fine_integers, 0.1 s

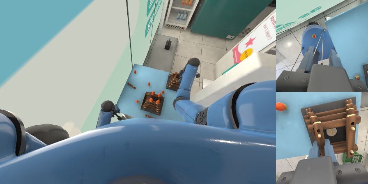R 504 -450 126, 0 0 -100, 91 -42 0, 17. L 265 161 84, 0 0 -100, 50 -86 0, 42. Base. Camera 90 -7 860, 41 -5 -91, -11 -99 0
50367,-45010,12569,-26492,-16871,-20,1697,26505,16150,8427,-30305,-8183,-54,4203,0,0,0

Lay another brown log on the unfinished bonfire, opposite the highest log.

50340,-45017,12052,-26499,-16869,-15,0,26524,16142,8422,-30304,-8184,-51,4203,-4,5,0
